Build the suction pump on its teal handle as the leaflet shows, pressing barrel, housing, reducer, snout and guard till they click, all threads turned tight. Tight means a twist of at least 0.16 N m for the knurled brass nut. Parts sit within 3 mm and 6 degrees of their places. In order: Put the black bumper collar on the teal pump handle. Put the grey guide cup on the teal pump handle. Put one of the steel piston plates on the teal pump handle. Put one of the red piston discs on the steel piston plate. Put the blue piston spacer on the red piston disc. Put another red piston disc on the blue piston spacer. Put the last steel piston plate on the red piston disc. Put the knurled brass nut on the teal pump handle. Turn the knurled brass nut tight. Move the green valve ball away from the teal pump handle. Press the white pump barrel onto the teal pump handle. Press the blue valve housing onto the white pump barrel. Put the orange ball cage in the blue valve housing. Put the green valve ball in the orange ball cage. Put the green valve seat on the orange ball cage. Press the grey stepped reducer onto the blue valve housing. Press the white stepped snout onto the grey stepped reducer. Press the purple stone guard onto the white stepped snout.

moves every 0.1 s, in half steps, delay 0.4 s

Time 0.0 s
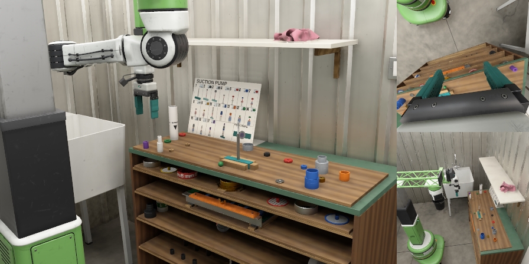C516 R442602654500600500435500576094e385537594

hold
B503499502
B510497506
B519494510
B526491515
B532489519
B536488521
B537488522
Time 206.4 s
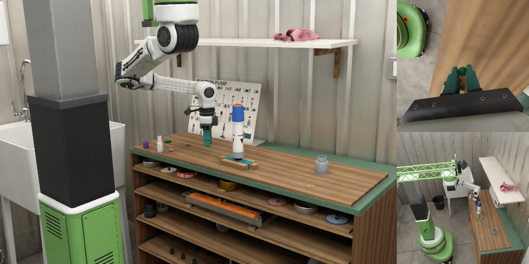C516 R501640686500600500518500598020e423562668

R533398475e525458533
R535398471e533456535
R538400469e541454537
R546408464e551456540
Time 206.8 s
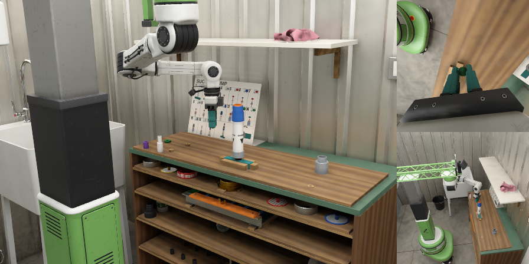C516 R508619681500600500518500598020e425552674

R552416458
R556432454
R557450452
R553474456
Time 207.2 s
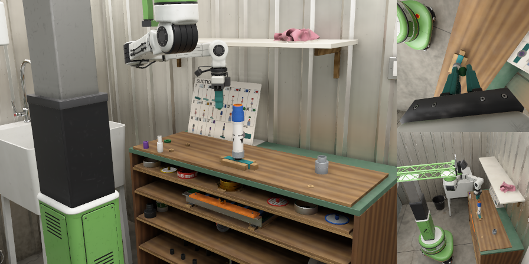C516 R515598675500600500518500598020e432543681

R543496465
R529514477
R516526488
R505524496
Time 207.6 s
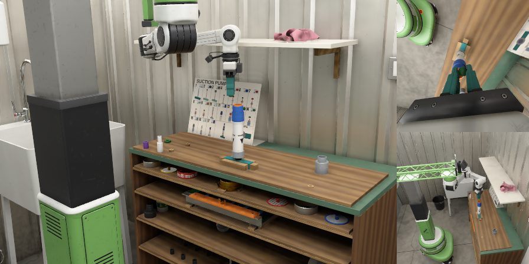C516 R526585665500600500518500598020e446536690

R501512498
hold
hold
R498504499
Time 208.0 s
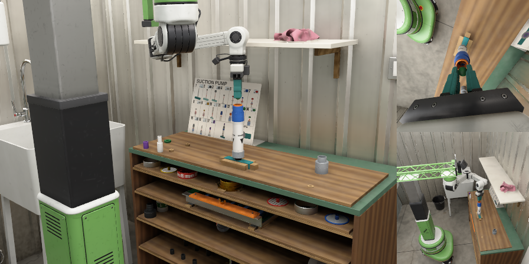C516 R532588661500600500518500598020e456538692

R497510498e496498500
R497518498
R498520499
R500518500
R500512500
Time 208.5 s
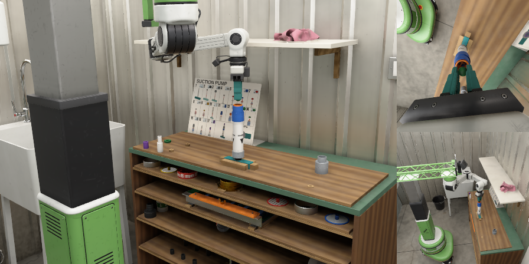C516 R532589661500600500518500598020e455539692

R500506500
hold
hold
hold
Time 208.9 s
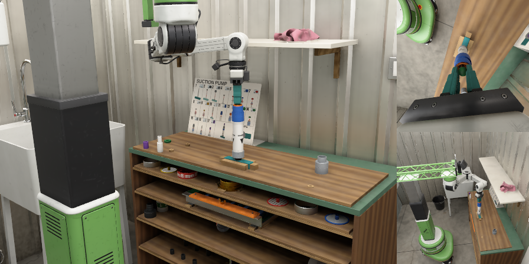C516 R531593661500600500518500598020e455541691

R500500500500500500532
hold
hold
hold
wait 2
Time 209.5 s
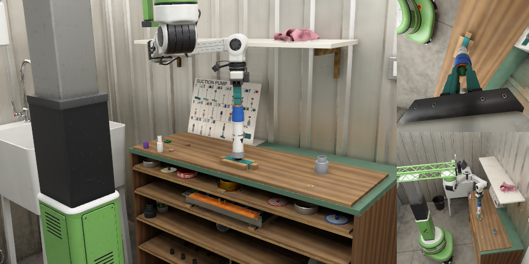C516 R531594661500600500518500598020e455541691

hold
hold
hold
hold
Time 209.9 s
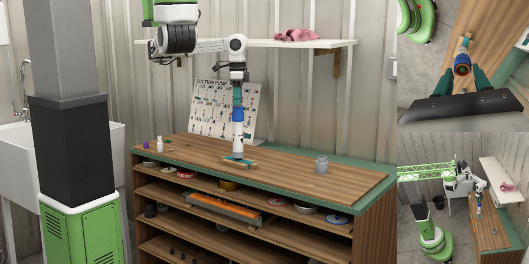C516 R531594661500600500518500598051e455541691

R496480502500502500500
R492462509500504500500
R479470525501506503500
R465492542501508503500
R450510559501512503500
R440520569501516503500e422492472
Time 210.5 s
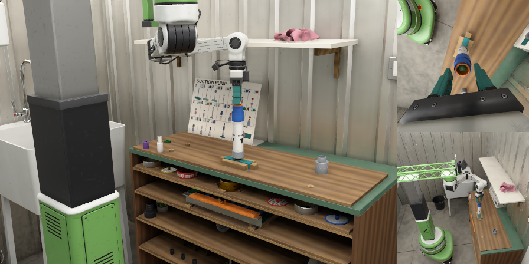C516 R531592662500600500519500598052e454540691

R434528575501518505500
R432536579501518505500
R432542579502518504500
R435544578502518504500
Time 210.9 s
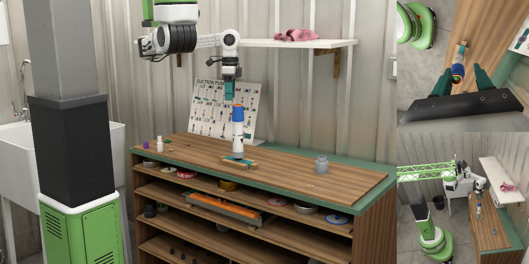C516 R523591671498600500526500597052e445538689

R436546576502518504500
R436550576502518504500e464502475
R434552575504518505500e469502478
R437550574504518505500e476504482
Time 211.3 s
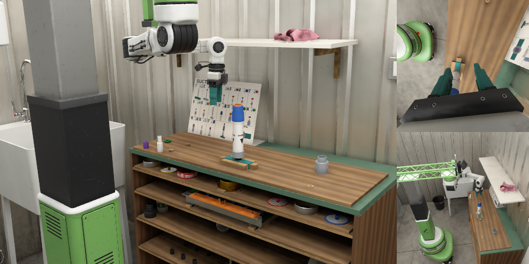C516 R509599687495600501538500592052e431538682

R439550575502518504500e481508485
R437550574502516504500
R436552576504516505500
R437552574505518503500
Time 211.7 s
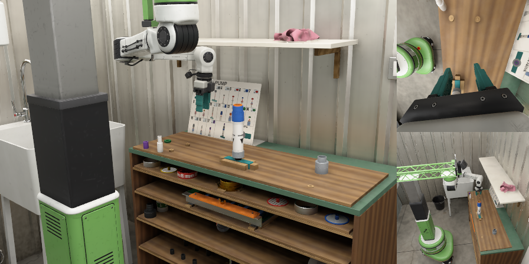C516 R495609703492600504550500587052e422539676

R439550575505518503500
R436550576505518503500
R439552575502518504500e511514504
R437552574502518504500
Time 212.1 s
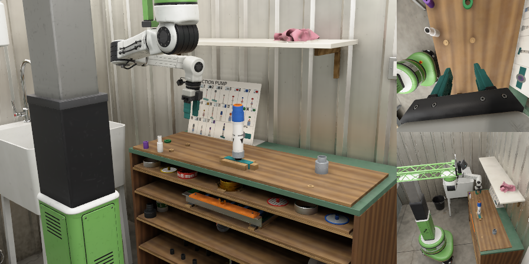C516 R482620719490599506560501580052e419541674

R439548575505518503500
R441550572505518503500
R445544568505516503500
R454542561503514502500
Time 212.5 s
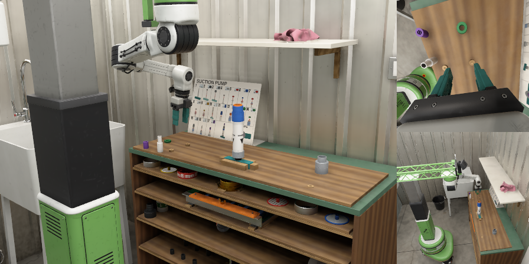C516 R469631735489599509570501571052e420546673

R464538551504512500500
R475540536504510500500
R486538520503506502500
R498534508
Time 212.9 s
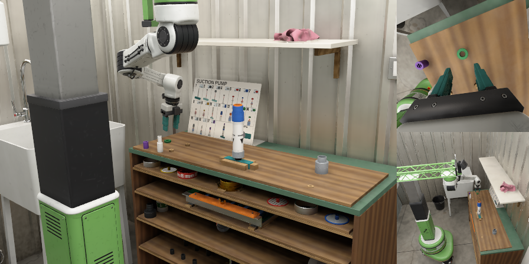C516 R456641750488598513578501562052e425551675

R502520501
hold
hold
hold
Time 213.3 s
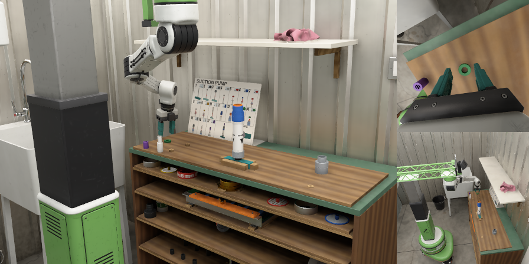C516 R451649756489598515582501557052e431557676

R503510499
R503522499501500498500
R504530498
R503526499
R502514501
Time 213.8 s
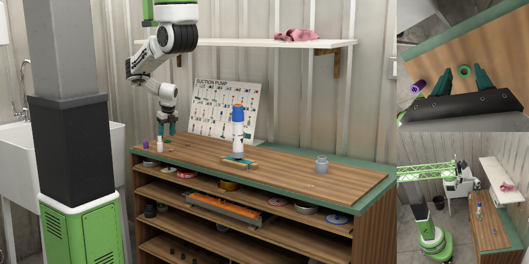C516 R451651756488598516582501557052e432558677

R500504500
hold
hold
R500500500500500500460
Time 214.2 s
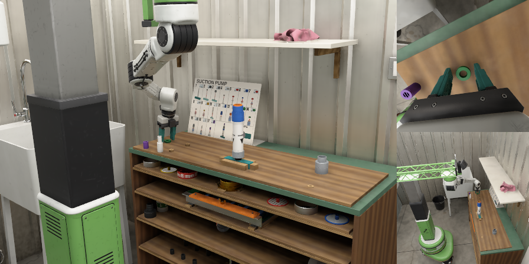C516 R452657756489598516582500557052e435562676

R500500500500500500460
R500500500500500500460
hold
R501500498500500500460
R501498498500500500460
Re500492504
hold
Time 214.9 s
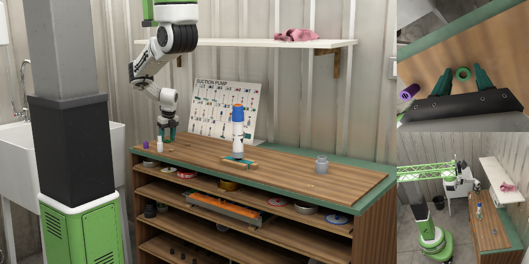C516 R452657756489598516582500557050e436562676

R500496500
R504474498
R508450491
R523438472
